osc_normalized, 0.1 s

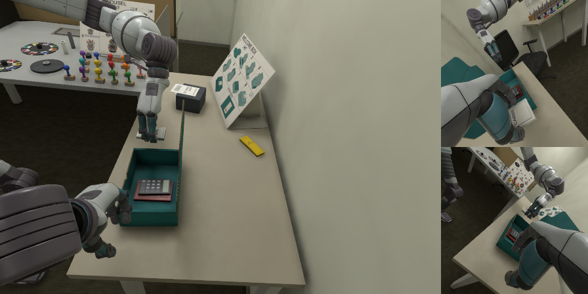R 673 -321 896, 17 1 -99, -4 100 0, 50, tips 22 23 153, 29 93 154, 6 93 154. L 675 51 870, 0 0 -100, -2 100 0, 52, tips 21 -18 153, 30 -90 154, 5 -91 154. Base. Camera 836 -572 1384, 9 74 -67, 99 -2 11

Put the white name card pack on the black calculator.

[0.000, 0.000, 0.000, 0.000, 0.000, 0.000, 0.16, 0.000, 0.000, 0.000, 0.000, 0.000, 0.000, 0.000, 0.000, 0.000, 0.023, -0.136, -0.001, -0.004, -0.003, 0.011, 0.38, 0.000, 0.000, 0.000, 0.000, 0.000, 0.000, 0.000, 0.000, 0.000, 0.000, 0.000, 0.000]
